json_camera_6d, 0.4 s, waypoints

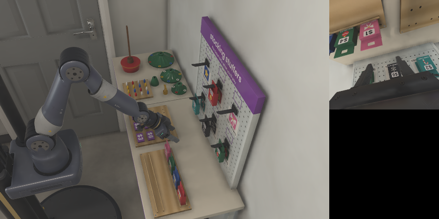R 43 112 1356, 64 44 63, -24 -66 71, 65. Base. Camera 1177, 0 -71 -71
{"arm": {"position": [0.043, 0.112, 1.356], "rotation": [-0.732, 0.603, 0.316, -0.240, -0.663, 0.710], "gripper": 0.065}, "base": [0.000, 0.000, 0.000]}

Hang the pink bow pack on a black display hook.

{"arm": {"position": [-0.040, 0.165, 1.356], "rotation": [-0.741, 0.587, 0.325, -0.240, -0.685, 0.688], "gripper": 0.065}, "base": [0.000, 0.000, 0.000]}
